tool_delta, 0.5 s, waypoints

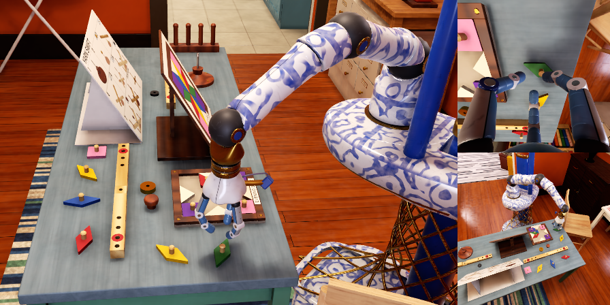R 20 767 905, 0 100 2, -38 2 -92, 33, tips 0 -25 147, 21 13 147, -21 13 146. Base. Camera 834, 2 54 84, 100 -4 0

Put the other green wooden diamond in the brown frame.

R509517514499499497501t500500500i499499500m500500500
